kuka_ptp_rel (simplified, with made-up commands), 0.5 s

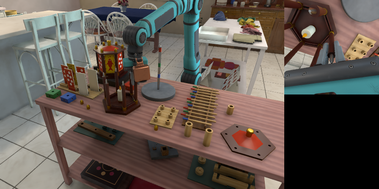R joints 15 12 92 0 76 -50, 749 -181 901, 0 0 -100, -58 82 -1, 16. Camera 1522 172 1336, -79 -33 -51, -38 93 0

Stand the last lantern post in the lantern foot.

PTP_REL {A1 -0.01, A2 0.47, A3 1.84, A4 -0.01, A5 -2.28, A6 0.01}
GRIP(0.0)
